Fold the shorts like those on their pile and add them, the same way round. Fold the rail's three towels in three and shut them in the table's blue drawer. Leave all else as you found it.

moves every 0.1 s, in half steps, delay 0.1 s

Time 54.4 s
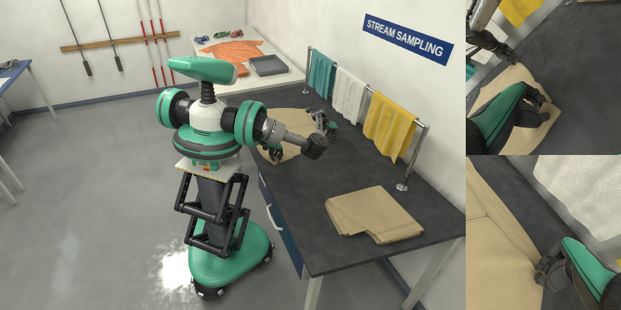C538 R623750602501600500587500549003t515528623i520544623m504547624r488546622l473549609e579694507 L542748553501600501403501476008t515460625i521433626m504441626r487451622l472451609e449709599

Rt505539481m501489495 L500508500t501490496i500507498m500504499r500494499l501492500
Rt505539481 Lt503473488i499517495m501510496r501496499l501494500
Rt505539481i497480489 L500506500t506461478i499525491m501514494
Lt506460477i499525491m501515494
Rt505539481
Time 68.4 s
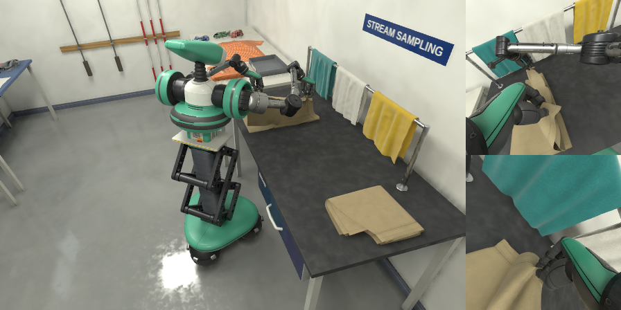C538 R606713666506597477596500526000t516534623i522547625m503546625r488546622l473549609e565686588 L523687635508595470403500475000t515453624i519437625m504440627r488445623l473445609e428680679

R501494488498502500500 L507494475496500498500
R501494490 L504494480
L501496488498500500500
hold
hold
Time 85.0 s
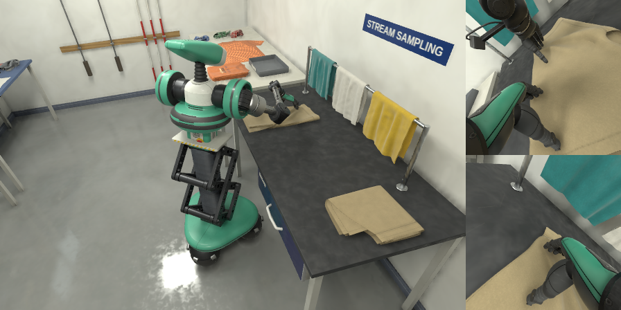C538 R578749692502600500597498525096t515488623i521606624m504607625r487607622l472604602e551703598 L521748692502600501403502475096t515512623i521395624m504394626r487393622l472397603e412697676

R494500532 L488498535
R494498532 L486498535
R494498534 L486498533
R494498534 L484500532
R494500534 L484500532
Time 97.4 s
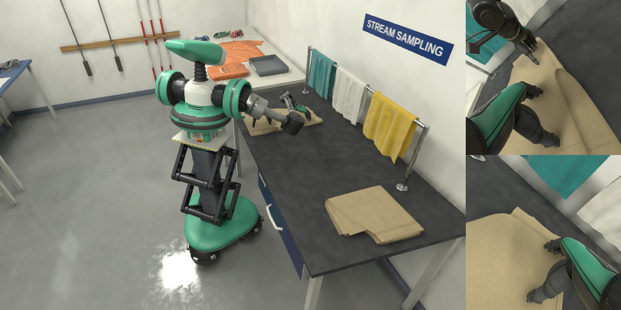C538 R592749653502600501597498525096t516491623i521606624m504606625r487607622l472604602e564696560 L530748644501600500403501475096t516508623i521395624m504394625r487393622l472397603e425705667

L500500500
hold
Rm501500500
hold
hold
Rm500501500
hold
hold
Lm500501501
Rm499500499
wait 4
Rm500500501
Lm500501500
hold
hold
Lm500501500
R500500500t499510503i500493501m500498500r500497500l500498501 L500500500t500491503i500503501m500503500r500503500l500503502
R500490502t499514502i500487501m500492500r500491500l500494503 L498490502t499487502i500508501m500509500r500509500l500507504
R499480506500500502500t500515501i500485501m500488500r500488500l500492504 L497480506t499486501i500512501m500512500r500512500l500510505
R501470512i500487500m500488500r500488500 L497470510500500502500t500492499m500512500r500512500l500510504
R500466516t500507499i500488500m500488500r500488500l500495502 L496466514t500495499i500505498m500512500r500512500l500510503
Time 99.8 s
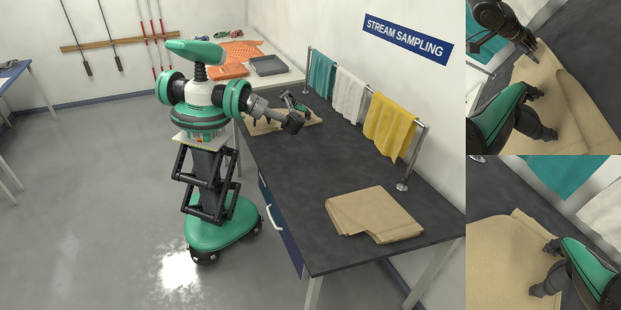C538 R592747654501600501597498525077t515503625i521593625m504599625r487598622l472599605e564696561 L530746645501600500403501475079t515497626i521404627m504402625r487402622l472404606e425704668

R500470518498500502500t500510500i500488500m500488500r500488500l501493503 L494470519500500502500t500492499i500506499m500512500r500512500l500510501
R497478522t500506500i500494500m500488500r500488500l500488503 L491478525t500488500i500510500m500512500r500512500l500511500
R496488530500504502500t500504500i500495500m500488500r500489500l500485502 L486488533i500512500m500511500r500511500l500504500
R496496536500508500500t500502500i500496500m500495500r500495500l500489500 L481496542t500497500i500511500m500505500r500505500l500504500
R497500544500512500500t500503500i500497500m500496500r500497500l500498499 L477498556t500498500i500505500m500504500r500503500
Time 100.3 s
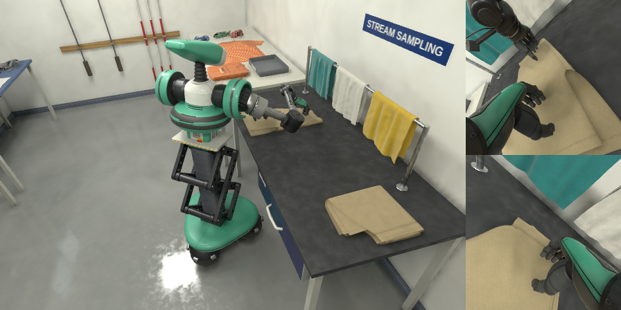C538 R591741659500600500597500524050t515514625i521578625m504579626r487579622l472583610e564697567 L528740650500600500403500475049t515483625i521418626m504421626r487421622l472420609e423701671

R496500552500512500500t500503500l500499500 L473498569t500495499i500503499m500502499
R493500558500512500500t500505499i500496499m500497499l500499500 L468500579t501480495i500510498m500507498
R493500560500512498500t501519496i500489498m500494498 L466500584t500497500i500503500m500501500
R493500560500512498500t500501500i500501500m500501500 L466500582t500506501i500498501m500499501
R495498558500512500500m500502501 L466498579t499511502m500497501e464480518
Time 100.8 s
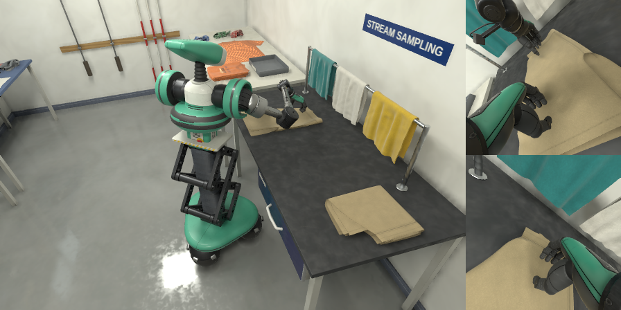C538 R590741673500600499599500513034t515523623i521571624m504573624r487576622l472578609e559700584 L521740668500600500403500475027t516471622i521430624m504428624r487424622l472422609e413699675

R494498552500512500500t499491502 L469500571
R494500546502510498500 L474500563
R495506538502508498500 L480504552
R498510532500506500500 L483510542
R499518526500506500500 L484518534
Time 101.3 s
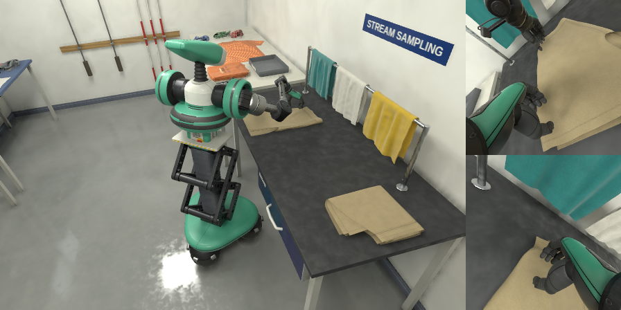C538 R589741686500600500600500504042t515519625i521575625m504575625r487576622l472578609e553699599 L514740686500600500403500475041t515481624i521425626m504425625r487424622l472422609e405696678

R499520522500506500500 L486522529
R498522516 L489522523
R499518512502504498500 L492518517
R499512506 L495512509
hold
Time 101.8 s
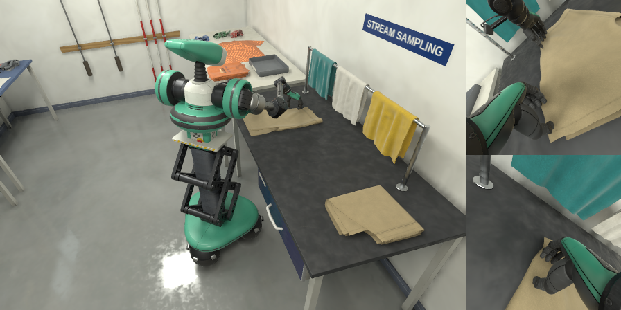C538 R589747691500600499600500499042t515519625i521575625m504575625r487576622l472578609e548698606 L510745693500600500403500475042t515481624i521425626m504425625r487424622l472422609e402696678

R500498500
hold
R500500500
R500504500 L500502502
R500508500 L500506504
R500510500 L500508504500500502500
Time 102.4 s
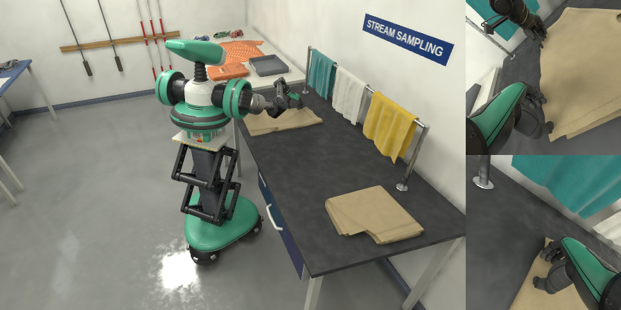C538 R589747692500600500600500499042t515519625i521575625m504575625r487576622l472578609e548698607 L510746694500600500403500475042t515481624i521425626m504425625r487424622l472422609e402696678

R500510502 L500508504
R498506502 L500504502
hold
hold
R500500500498500502500 L500500500
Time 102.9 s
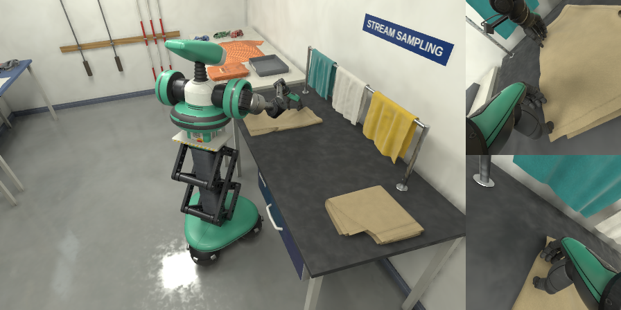C538 R588749692500600500600500499042t515519625i521575625m504575625r487576622l472578609e547698607 L510748695499600500403499475042t515481624i521425626m504425625r487424622l472422609e403697678

hold
R500500500500500500500t501499499
hold
hold
hold
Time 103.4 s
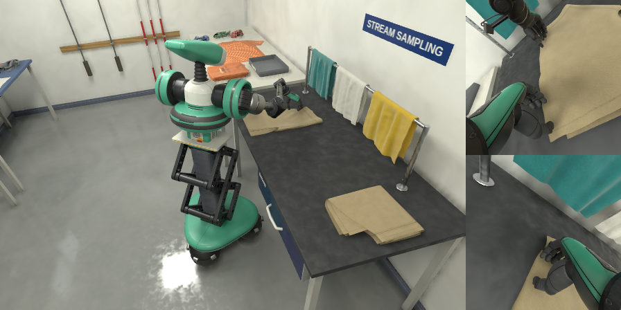C538 R588749692500600499600500499042t515518624i521575625m504575625r487576622l472578609e547698608 L510748695499600500403499475042t515481624i521425626m504425625r487424622l472422609e403697678

R500502500 L500502500
R500504500 L500504500
R500506500 L500506500
Rt500501501 L500506500
R500506500 L500506500
Rt499501501m500501500 L500508500i501500500
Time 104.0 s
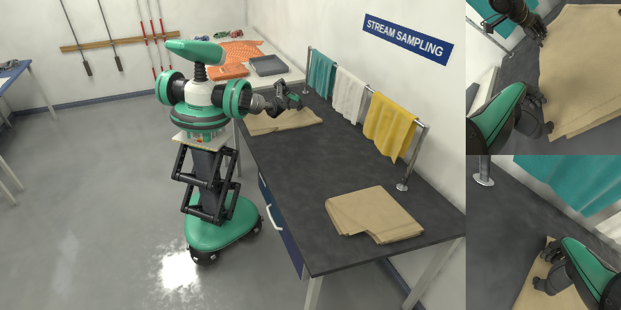C538 R588749692500600500600500499042t515518624i521575625m504575625r487576622l472578609e547698608 L510749695499600500403500475042t515481624i521425625m504425625r487424622l472422609e403697677

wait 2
Ri500500501 L498506500
Li500499500
L500506500
Lt500501500
Rt500500499
hold
Rt500504499i500495499m500498500r500497500l500497500 Lt500498500i500502500m500503500r500503500l500503500
R498508500i500493499m500495500r500495500l500495500 Lt500496500i500504500m500505500r500505500l500505500
Rt500504500r500495500l500495500 L502506500m500505500r500505500l500505500
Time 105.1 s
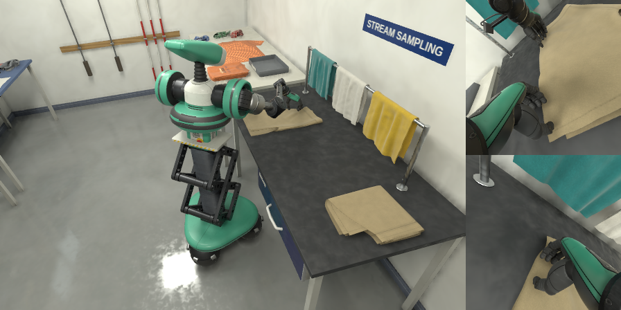C538 R588749692500600500600500499041t515519624i521574626m504575625r487576622l472577609e547698608 L510749695500600500403500475041t515482624i521425625m504425625r487424622l472423609e403697677

R496506500t500504500i500495500m500496500r500495500l500495500 Lt500496500i500504500m500505500r500505500l500505500
Ri500496500m500496500r500495500l500495500 L502506500t500496500i500504500m500505500r500505500l500505500
R498506500t500503500i500496500m500496500r500495500l500495500 Lt500496500i500504500m500505500r500505500l500505500
R498508500t500504500i500495500m500496500r500495500l500495500 L502506500t500496500i500504500m500505500r500505500l500505500
R496508500m500496500r500495500l500495500 Lt500495500i500504500m500505500r500505500l500505500
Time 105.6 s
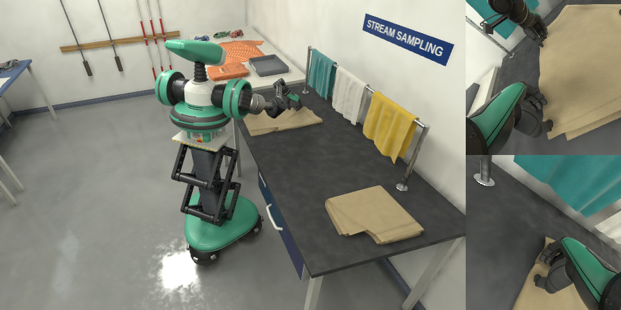C538 R588749692500600500600500499029t515523624i521567625m504568625r488567622l472569609e547699608 L511749695500600500403500475031t515477624i521430625m504433625r487433622l472431609e403697677

Rt500504500i500495500m500496500r500495500l500495500 L502506500t500495500i500504500m500505500r500505500l500505500
R496506500t500504500i500495500m500496500r500495500l500495500 L502508500t500495500i500504500m500505500r500505500l501505500
Rt500504500i500495500m500496500r500494500l500495500 L502508500t500495500i500505500m500506500r500505500l501505500
R498508500t500505500i500495500m500496500r500494500l500495500 L502506500t500495500i500505500m500506500r500505500l500505500
R498508500t500505500i500495500m500496500r500494500l500495500 L502506500t500494500i500505500m500506500r500505500l500505500
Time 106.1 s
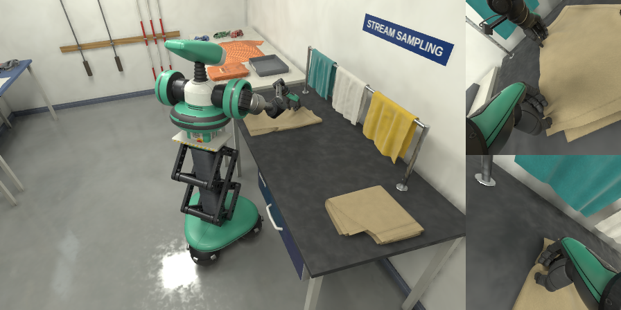C538 R587749692500600500600500499019t515528624i521560625m504562625r487560622l472561609e547699608 L511749695500600500403500475019t515472625i521434625m504441626r487441622l473439609e404697677

R496508500t500505500i500494500m500496500r500494500l501495500 L502508500t500494500i500505500m500506500r500505500l500505500
Rt500506500i500494500m500496500r500494500l501494500 L502508500t500494500i500506500m500507499r500506500l500505500
R498506500t501506500i500494499m500495500r500494499l500494500 Lt500493499i500506500m500507499r500506500l500505500
R496508500t501507500i500493499m500495500r500495499l500495500 L502508500t500492499i500506500m500507499r500506500l500505500
Rt501508499i500493498m500495500 Lt500492499i500507499l500504500
